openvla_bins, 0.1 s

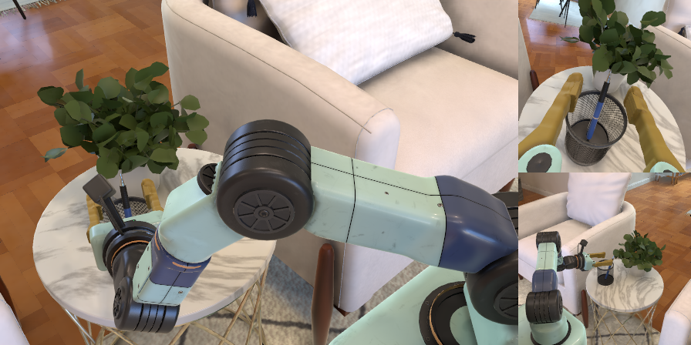R -179 34 734, -31 -42 85, 95 -22 24, 55. Camera 1104, -1 -76 -65

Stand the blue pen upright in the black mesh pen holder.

130 123 115 128 128 128 140
